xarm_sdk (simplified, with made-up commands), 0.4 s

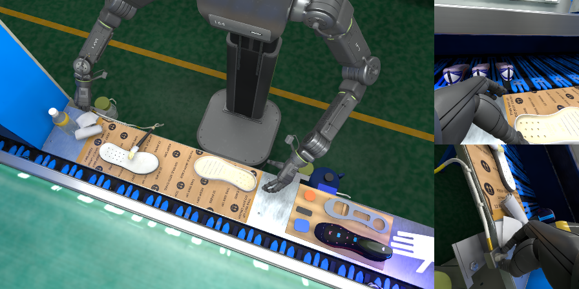R 369 -582 12, 12 -28 -95, 93 38 0, 1, tips 9 29 103, 14 50 105, 6 37 59, -8 34 53, -17 33 47. L 435 224 136, 10 -66 -74, -99 -14 0, 81, tips 13 11 103, 18 -88 105, 4 -90 106, -10 -90 102, -24 -88 86. Base. Camera 781 188 1252, -33 -14 -93, -34 94 -2
right.set_servo_cartesian([369.1, -581.9, 12.4, 179.9, 17.6, 112.1])
right.set_gripper_position(15)
right.move_thumb(9.3, 29.0, 103.5)
right.move_index(13.6, 49.5, 104.6)
right.move_middle(5.5, 36.6, 58.9)
right.move_ring(-8.3, 33.8, 52.5)
right.move_little(-17.5, 33.0, 47.5)
left.set_servo_cartesian([435.3, 223.9, 135.9, -179.9, -42.1, -81.9])
left.set_gripper_position(850)
left.move_thumb(13.0, 10.6, 103.2)
left.move_index(17.7, -87.8, 104.7)
left.move_middle(3.5, -89.5, 105.6)
left.move_ring(-10.4, -90.2, 102.3)
left.move_little(-23.6, -87.8, 85.8)
base.move(0.0, 0.0, 0.0)

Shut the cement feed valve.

right.set_servo_cartesian([370.6, -583.5, 12.4, 180.1, 10.7, 91.2])
right.set_gripper_position(0)
right.move_thumb(13.3, 36.7, 101.7)
right.move_index(14.4, 42.7, 102.8)
right.move_middle(5.5, 36.6, 55.3)
right.move_ring(-8.3, 33.8, 50.0)
right.move_little(-17.5, 33.0, 45.3)
left.set_servo_cartesian([435.4, 223.5, 135.9, -179.9, -42.0, -81.9])
left.move_thumb(13.1, 10.6, 103.3)
left.move_index(17.7, -89.1, 104.6)
left.move_middle(3.7, -88.9, 105.5)
left.move_little(-23.7, -87.8, 86.0)
base.move(0.1, 0.1, 0.0)
